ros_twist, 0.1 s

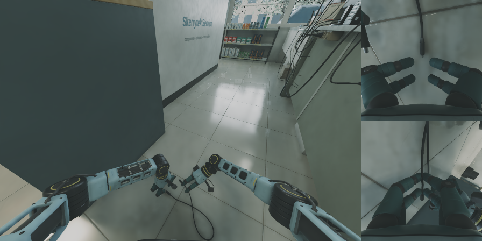R 459 -20 50, -25 70 -67, -55 46 70, 0, tips 19 -4 132, 19 7 132, -19 10 131, -19 -7 131. L 462 100 32, 0 0 -100, -79 62 0, 24, tips 19 20 109, 19 -20 109, -19 -20 109, -19 19 109. Base. Camera 139 2 739, 80 2 -60, 2 -100 0

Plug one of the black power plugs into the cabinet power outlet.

right_twist: {linear: {x: 0.000, y: 0.000, z: 0.000}, angular: {x: 0.00, y: 0.00, z: 0.00}}
right_gripper: {position: 0.000}
right_thumb: {thumb_x: 0.000, thumb_y: 0.000, thumb_z: 0.000}
right_index: {index_x: 0.000, index_y: 0.000, index_z: 0.000}
right_middle: {middle_x: 0.000, middle_y: 0.000, middle_z: 0.000}
right_ring: {ring_x: 0.000, ring_y: 0.000, ring_z: 0.000}
left_twist: {linear: {x: 0.000, y: -0.001, z: -0.061}, angular: {x: 0.00, y: 0.01, z: 0.09}}
left_gripper: {position: 0.024}
left_thumb: {thumb_x: 0.000, thumb_y: 0.000, thumb_z: 0.000}
left_index: {index_x: 0.000, index_y: 0.000, index_z: 0.000}
left_middle: {middle_x: 0.000, middle_y: 0.000, middle_z: 0.000}
left_ring: {ring_x: 0.000, ring_y: 0.000, ring_z: 0.000}
cmd_vel: {linear: {x: 0.000, y: 0.000}, angular: {z: 0.00}}
